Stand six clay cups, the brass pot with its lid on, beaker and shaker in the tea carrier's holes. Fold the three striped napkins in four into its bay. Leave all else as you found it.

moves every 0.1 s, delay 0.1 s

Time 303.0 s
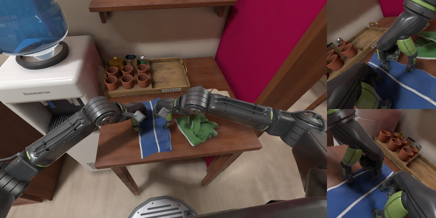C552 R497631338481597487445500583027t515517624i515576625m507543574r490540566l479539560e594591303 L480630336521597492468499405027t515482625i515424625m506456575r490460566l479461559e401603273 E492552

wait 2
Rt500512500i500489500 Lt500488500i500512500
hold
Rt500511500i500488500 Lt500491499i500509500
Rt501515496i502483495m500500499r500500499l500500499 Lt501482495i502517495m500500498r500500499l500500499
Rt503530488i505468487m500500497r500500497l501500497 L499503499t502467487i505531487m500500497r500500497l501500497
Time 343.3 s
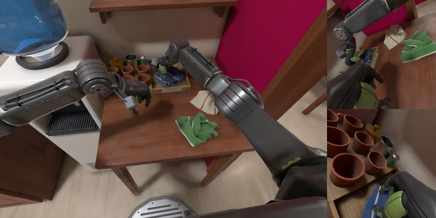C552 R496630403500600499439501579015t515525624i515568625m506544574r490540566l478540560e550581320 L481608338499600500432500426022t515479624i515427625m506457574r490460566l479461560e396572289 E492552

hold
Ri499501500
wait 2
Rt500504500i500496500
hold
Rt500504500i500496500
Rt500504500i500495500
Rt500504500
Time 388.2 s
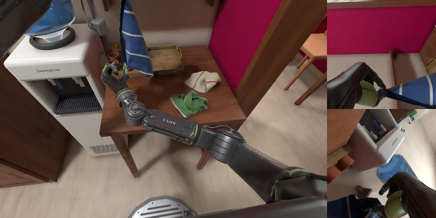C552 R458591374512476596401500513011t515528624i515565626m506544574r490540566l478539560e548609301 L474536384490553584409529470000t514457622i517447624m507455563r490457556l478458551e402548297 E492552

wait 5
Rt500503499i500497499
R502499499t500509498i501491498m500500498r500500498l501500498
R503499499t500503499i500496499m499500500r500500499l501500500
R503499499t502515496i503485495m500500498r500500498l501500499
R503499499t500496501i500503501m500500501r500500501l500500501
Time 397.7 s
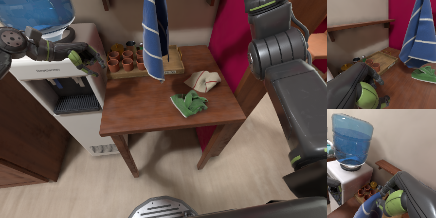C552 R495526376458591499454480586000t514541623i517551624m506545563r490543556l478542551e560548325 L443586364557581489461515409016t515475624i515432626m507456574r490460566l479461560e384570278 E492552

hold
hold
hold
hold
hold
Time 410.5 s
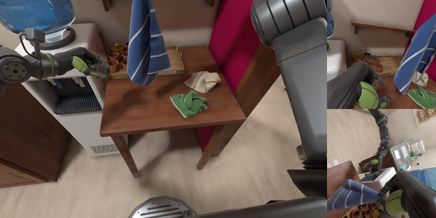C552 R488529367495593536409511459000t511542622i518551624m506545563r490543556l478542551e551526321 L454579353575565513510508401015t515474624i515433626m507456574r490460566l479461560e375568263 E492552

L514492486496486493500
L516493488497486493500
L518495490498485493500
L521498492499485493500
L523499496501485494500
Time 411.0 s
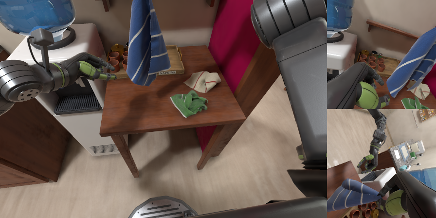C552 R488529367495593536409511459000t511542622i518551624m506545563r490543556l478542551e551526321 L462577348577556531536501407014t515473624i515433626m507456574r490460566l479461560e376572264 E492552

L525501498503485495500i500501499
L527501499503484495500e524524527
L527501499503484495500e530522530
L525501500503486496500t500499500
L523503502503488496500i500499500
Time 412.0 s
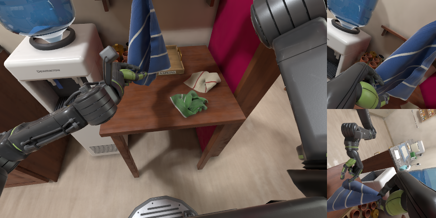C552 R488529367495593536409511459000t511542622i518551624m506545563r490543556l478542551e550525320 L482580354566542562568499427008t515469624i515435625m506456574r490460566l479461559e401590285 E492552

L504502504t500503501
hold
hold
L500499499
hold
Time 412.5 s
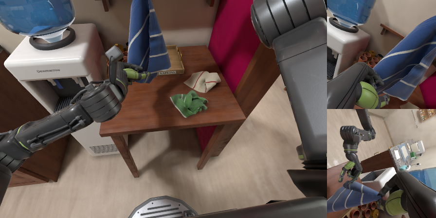C552 R488529367495593536409511459000t511542622i518551624m506545563r490543556l478542551e550526320 L483581355567542561568500427012t515472625i515434625m506456575r490460567l479461560e402590285 E492552

hold
hold
hold
hold
hold
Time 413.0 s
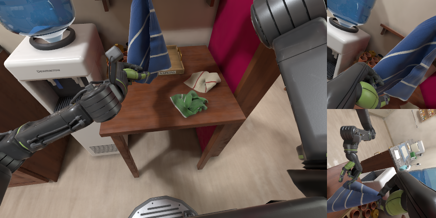C552 R488529367495593536409511459000t511542622i518551624m506545563r490543556l478542551e550526320 L483581355567542561568500427012t515472625i515434625m506456575r490460567l479461560e402590285 E492552

hold
hold
hold
hold
hold
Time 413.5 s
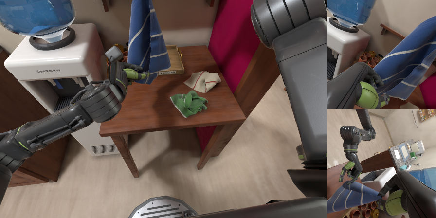C552 R488529367495593536409511459000t511542622i518551624m506545563r490543556l478542551e550526320 L483581355567542561568500427012t515472625i515434625m506456575r490460567l479461560e402590285 E492552

hold
hold
hold
hold
hold
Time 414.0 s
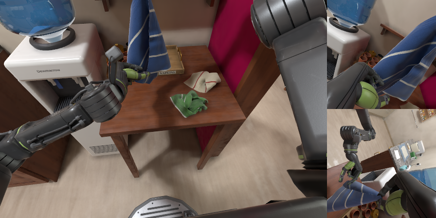C552 R488529367495593536409511459000t511542622i518551624m506545563r490543556l478542551e550526320 L483581355567542561568500427012t515472625i515434625m506456575r490460567l479461560e402590285 E492552

hold
L501499500
L503500501
L505501503e504498504
L506503505e504499504
L507503506501500500500e506501504
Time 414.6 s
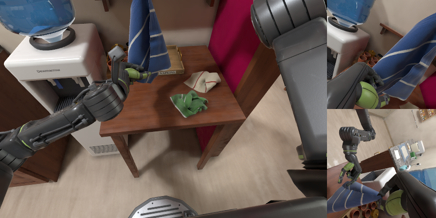C552 R488529367495593536409511459000t511542622i518551624m506545563r490543556l478542551e550526320 L485582357566542561568500427012t515472625i515434625m506456575r490460567l479461560e403590286 E492552

L509504507
L508503507
L507502506
L505502503
L503501502
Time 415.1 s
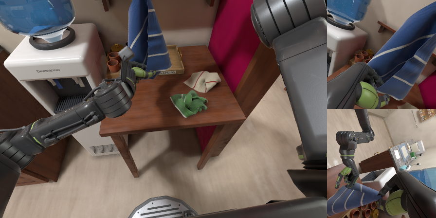C552 R488529367495593536409511459000t511542622i518551624m506545563r490543556l478542551e550525320 L488584360567542562568500427012t515472625i515434625m506456575r490460567l479461560e407591288 E492552

hold
L501499499
hold
hold
hold
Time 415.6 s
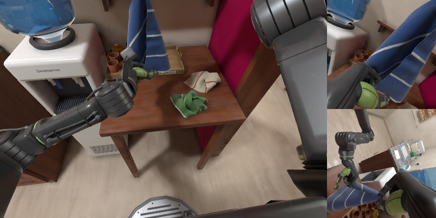C552 R488529367495593536409511459000t511542622i518551624m506545563r490543556l478542551e550525320 L489584361567542562568500427012t515472625i515434625m506456575r490460567l479461560e407591288 E492552

hold
hold
hold
hold
hold
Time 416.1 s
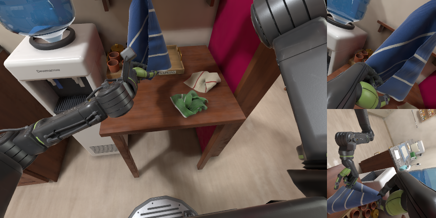C552 R488529367495593536409511459000t511542622i518551624m506545563r490543556l478542551e550525320 L489584361567542562568500427012t515472625i515434625m506456575r490460567l479461560e407591288 E492552

hold
hold
hold
hold
hold
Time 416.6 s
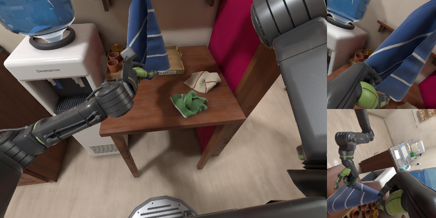C552 R488529367495593536409511459000t511542622i518551624m506545563r490543556l478542551e550525320 L489584361567542562568500427012t515472625i515434625m506456575r490460567l479461560e407591288 E492552

hold
hold
hold
hold
hold
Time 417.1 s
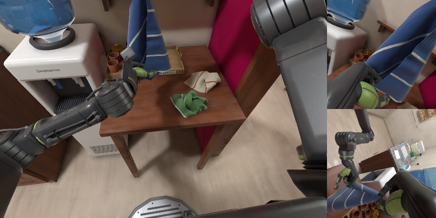C552 R488529367495593536409511459000t511542622i518551624m506545563r490543556l478542551e550525320 L489584361567542562568500427012t515472625i515434625m506456575r490460567l479461560e407591288 E492552

hold
hold
hold
hold
hold
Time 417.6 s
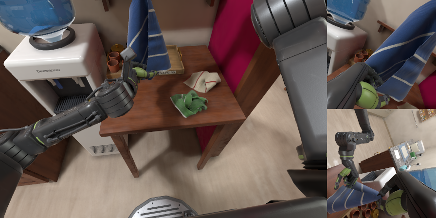C552 R488529367495593536409511459000t511542622i518551624m506545563r490543556l478542551e550525320 L489584361567542562568500427012t515472625i515434625m506456575r490460567l479461560e407591288 E492552

hold
hold
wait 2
L500499499t500498500i500502501
L499498499t500492498i501505499m500500499r500500499l500500499
L499498499500501500500t500496500i501503500
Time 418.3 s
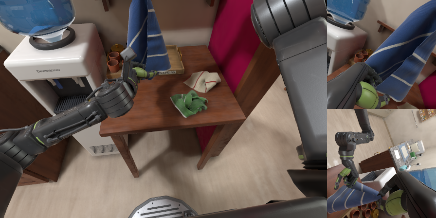C552 R488529367495593536409511459000t511542622i518551624m506545563r490543556l478542551e550525320 L489584361567542562568500427010t515471625i515435626m506456575r490460566l479461560e407591288 E492552

L499498498t500491498i501509498
L498498498t500499501i500501501
Lt500495498i500505498
L498498499t502483494i503516494m500500497r500500498l501499498
Lt500497499i500503499m499500500r500500501l501500500
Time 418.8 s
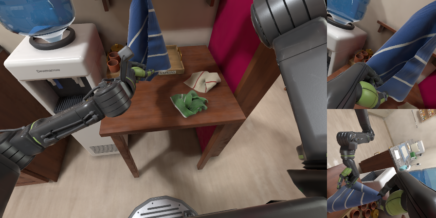C552 R488529367495593536409511459000t511542622i518551624m506545563r490543556l478542551e550525320 L488583361567542561567500426000t515462623i516443624m507456574r490460566l478461559e406591288 E492552

L499498498500500501500t501486495i502513495m500500499r500499499l500500499
Lt503472485i505527485m500500497r500500497l500500498
L500499499t505465479i507533479r500500497
L500499499t505466480i507532480m500500497r500500497l501499498
Lt504468482i506531481m500500497r500500497l501499498
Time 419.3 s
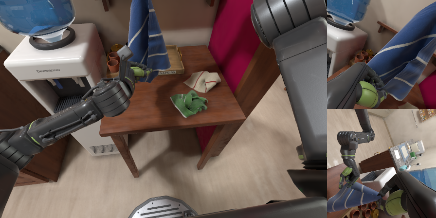C552 R488529367495593536409511459000t511542622i518551624m506545563r490543556l478542551e550525320 L487583360567543561567500426000t516459622i517446624m506456570r490460562l479460556e405590288 E492552

Lt504470485i506529484m500500497l501499498
Lt503474487i505526486m500500497r500500497l500500498
Lt502477490i504523489m500500497l500500498
Lt502480492i504520491m500500497r500499497l500500498
Lt502483493i503517493l500499498
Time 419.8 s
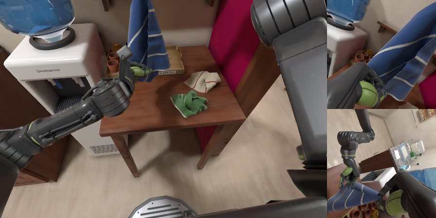C552 R488529367495593536409511459000t511542622i518551624m506545563r490543556l478542551e550525320 L487583360567543561567500426000t516459623i517446624m506456565r490460559l479460553e405590288 E492552

Lt502485494i503516494m500499498
Lt501486495i502514495r499499499l500499499
Lt500487495i501513495
Li501512495r500499499
Lt501487495r500498499
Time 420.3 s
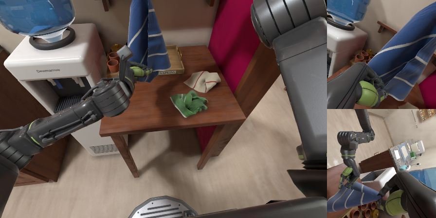C552 R488529367495593536409511459000t511542622i518551624m506545563r490543556l478542551e550525320 L487583360567543561567500426000t516460624i517446625m506455563r490458556l478458551e405590288 E492552

Li501511496
Lt501488496
hold
hold
hold
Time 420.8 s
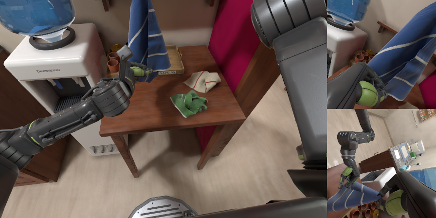C552 R488529367495593536409511459000t511542622i518551624m506545563r490543556l478542551e550525320 L487583360567543561567500426000t516461624i516447625m507455563r490457556l478458551e405590288 E492552

B500501499
B499504492
B497510478
R500499498 B496517463
Li502510496 B495523451
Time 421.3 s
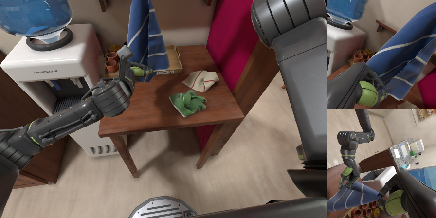C552 R488529367495593536409511459000t511542622i518551624m506545563r490543556l478542551e550525319 L487583360567543561567501426000t516461624i516447625m507455563r490457556l478458551e405590288 E492552

B494528441
B493532433
B493535428
B494535427
B494534428
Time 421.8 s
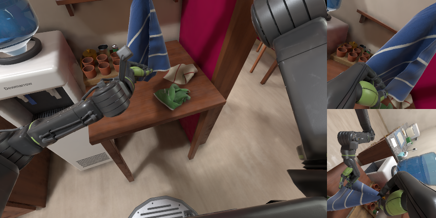C552 R488529367495593537409511459000t511542623i518551625m506545563r490543556l478542551e551525319 L487583360567543561567501426000t516461624i517447625m507455563r490457556l478458551e405590290 E492552

B494532432
B494528439
B495523450
B496518462
B498512476
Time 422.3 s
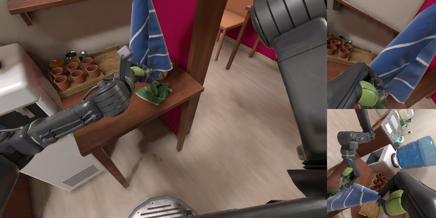C552 R488529368495593537409511459000t512542623i517551625m506545563r490543556l478542551e551525320 L487583361567543561567500426000t516461624i517447625m507455563r490457556l478458551e406590289 E492552

hold
hold
hold
hold
hold
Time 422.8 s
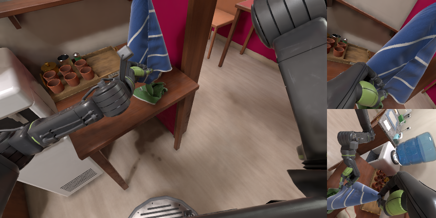C552 R488529367495593536409511459000t512542623i517551625m506545563r490543556l478542551e550525320 L487583360567543561567500426000t516461624i517447625m507455563r490457556l478458551e405590287 E492552

hold
hold
hold
hold
hold
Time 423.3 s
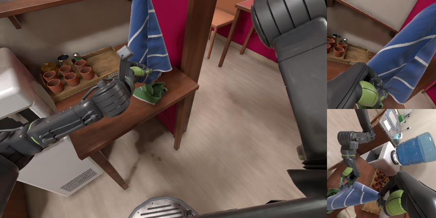C552 R488529367495593536409511459000t512542623i517551625m506545563r490543556l478542551e550525320 L487583360567543561567500426000t516461624i517447625m507455563r490457556l478458551e405590288 E492552

hold
hold
hold
hold
hold
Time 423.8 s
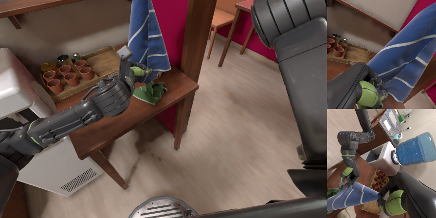C552 R488529367495593536409511459000t512542623i517551625m506545563r490543556l478542551e550525320 L487583360567543561567500426000t516461624i517447625m507455563r490457556l478458551e405590288 E492552

hold
hold
hold
hold
hold
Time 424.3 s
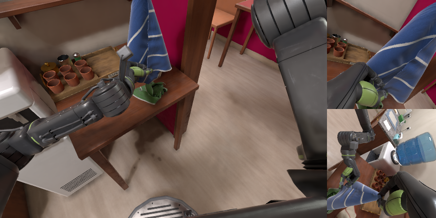C552 R488529367495593536409511459000t512542623i517551625m506545563r490543556l478542551e550525320 L487583360567543561567500426000t516461624i517447625m507455563r490457556l478458551e405590288 E492552

hold
hold
hold
hold
hold
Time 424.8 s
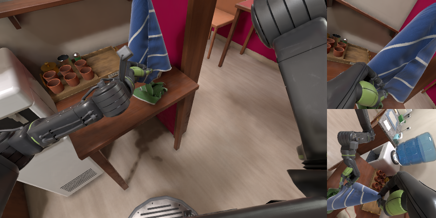C552 R488529367495593536409511459000t512542623i517551625m506545563r490543556l478542551e550525320 L487583360567543561567500426000t516461624i517447625m507455563r490457556l478458551e405590288 E492552

R501498497499501501500 L499498500500501501500
R502497496498503502500 L498496501500502503500
R503496494497506503500e511499500 L496494502500503505500
R503495492495509505500e515500500 L495492503501504507500
R504494490494511506500t504509497 L493490504501506510500
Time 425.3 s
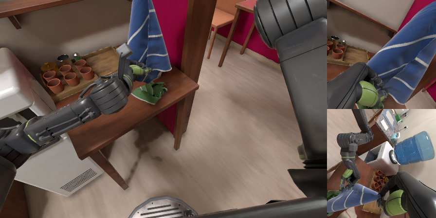C552 R489528366494594533407507465000t512542623i517552625m506545563r490543556l478542551e555526320 L486582361566546559565504424000t516461624i517447625m507455563r490457556l478458551e403587288 E492552

R504494490493511507500 L492489505500507511500
R504493489492512507500 L491489505500507511500
R505494489492512507500 L491489505501507511500
R505494489492512507500 L491489505501508512500
R504494489492513507500 L492488506501508512500
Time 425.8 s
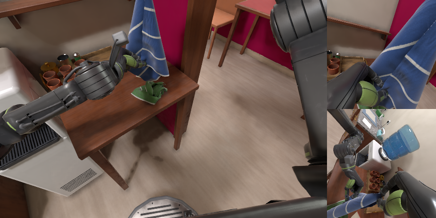C552 R491525360488597522401491486000t513542623i517552625m506545563r490543556l478542551e563529321 L481577364563559551552517417000t516461624i517447625m507455563r490457556l478458551e397577289 E492552

R503496489492513507500 L492488505501507511500e492478501
R504497490493512507500 L491489505500507511500
R504498490493512507500 L492489505500507511500
R503499490492512507500e510513501 L492489505501507511500
R503499490492513507500e511512500 L492489505501507512500
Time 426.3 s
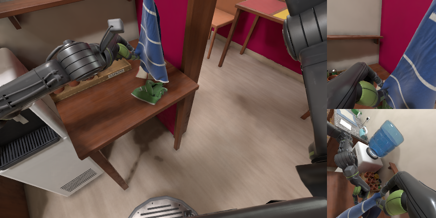C552 R492524355480597512403479512000t514541623i517551625m506545563r490543556l478542551e571535321 L476572367555571544536527411000t516461624i517447625m507455563r490457556l478458551e393567289 E492552

R503500491492513507500 L492489505501507512500
R503500490493512507500 L492489505500507511500
R502502490493512507500 L492490505500507511500
R502504491492512507500 L492491505501507511500
R501506492492512507500 L492492505501507511500
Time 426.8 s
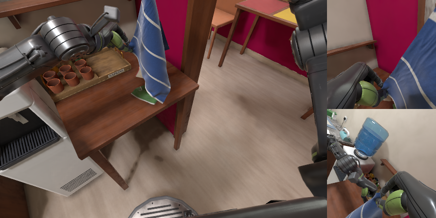C552 R493524350469595504412470537000t514541623i517551625m506545563r490543556l478542551e578540320 L471567370544582538517534407000t516461624i517447625m507455563r490457556l478458551e392558289 E492552

R501507493492513507500 L492493506501507511500
R501508492492513507500 L493494505500507512500
R501509492492512507500 L493494504500507512500
R500509492493512507500 L493494505501507511500e501486501
R500510492493512506500 L492495505501507511500
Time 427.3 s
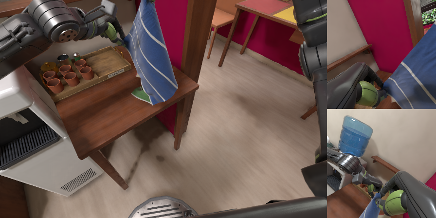C552 R493529346457590499428467561000t515541623i517551625m506545563r490543556l478542551e585546318 L467565373530589534497536407000t516461624i517447625m507455563r490457556l478458551e392552290 E492552

R500511493492513506500 L492495505501507511500
R499512494492513507500 L492496505501507511500
R498514494493512507500 L492497505501507511500
R498516495493512507500 L492498504500507512500
R498517495492513507500 L493498504500507512500
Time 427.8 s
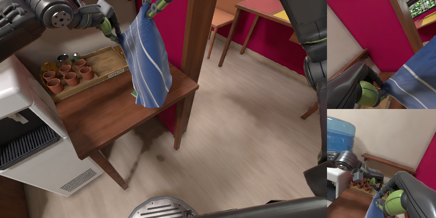C552 R492536343446584498449468580000t515541624i517551625m506545563r490543556l478542551e590552316 L462564377515594532477534409000t516461624i517447625m507455563r490457556l478458551e393547290 E492552

R498518495492513507500 L493498504501507511500
R497518495492512507500 L492499504501507511500
R496517495492512507500 L492499505501507511500
R496518496493513506500 L492499505501507512500
R496519497493513506500 L492499504500507512500
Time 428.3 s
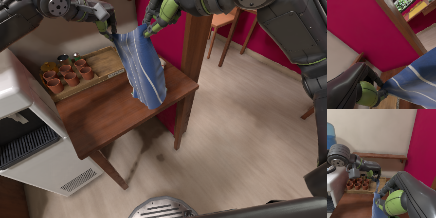C552 R490545341435576501473476593000t516541624i517551625m506545563r490543556l478542551e592558315 L457563380499595532459528414000t516461624i517447625m507455563r490457556l478458551e395544291 E492552

R495519498492512507500 L493499504500507511500
R494520498492512507500 L493499504501508511500
R493521498493513507500e492513502 L493499504501508511500
R493521499493513507500e490512502 L492499504501507511500
R493519499493512506500 L492499504501506511500
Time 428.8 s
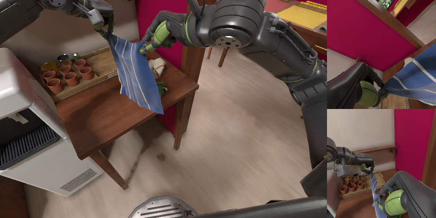C552 R486556341427568507498488599000t516541624i517551625m506545563r490543556l478542551e588565316 L452563383483592534442518421000t516461624i517446625m507455563r490457556l478458551e397541293 E492552

R494518499493511506500 L493499504500506510500
R495516499494510505500 L494499503500505509500
R497511499496507503500 L496499502501504507500e503496502
R498506498498504502500 L498499500501503504500e501495500
R499503498499502501500 L499499499
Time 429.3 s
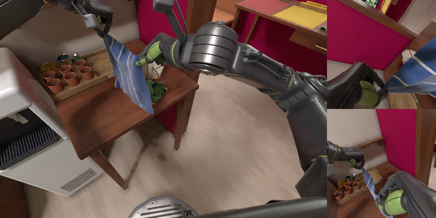C552 R484564341423562513516499599000t516540624i517551625m506545563r490543556l478542551e584571316 L449564385471588537433509427000t517460624i517446625m507455563r490457556l478458551e398540293 E492552

hold
hold
hold
hold
hold
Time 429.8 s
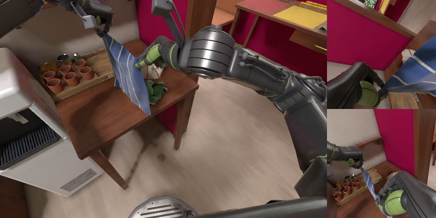C552 R483565341423562514517500599000t516540624i517551625m506545563r490543556l478542551e584571317 L448564385471588537432509427000t517460624i517446625m507455563r490457556l478458551e398539293 E492552

R500498499
R499498500
hold
hold
hold
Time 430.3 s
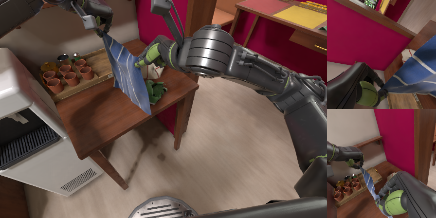C552 R483565341423562513517500599000t516540624i517551625m506545563r490543556l478542551e583571317 L448564385471588537432509427000t517460624i517446625m507455563r490457556l478458551e398539293 E492552

hold
hold
hold
R500502498 L500500499
R499504498 L499502499
R498508497 L498504499
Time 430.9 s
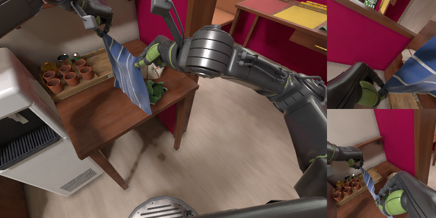C552 R483566341423562513517500599000t516540624i517551625m506545563r490543556l478542551e583572317 L448564385471588537432509427000t517460624i517446625m507455563r490457556l478458551e398540293 E492552

R497511496500500501500 L497506499
R496514495 L495509499
R494516494500500500500 L494511497
R491516492500500499500 L491510494
R489513490501500499500 L488510491
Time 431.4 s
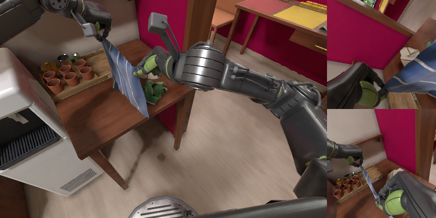C552 R480573339422561513517500599000t516540624i517551625m506545563r490543556l478542551e581577316 L446569385471588537432509427000t517460624i517446625m507455563r490457556l478458551e395542291 E492552

R486512488501500499500 L486510489501500499500
R485511487501500498500e483504504 L484510487502500498500
R484510486502500498500e481503504 L483510486502500498500
R483509486502500498500e479504504 L483510485501500498500
R483509486501500498500e477505503 L484509485501500498500
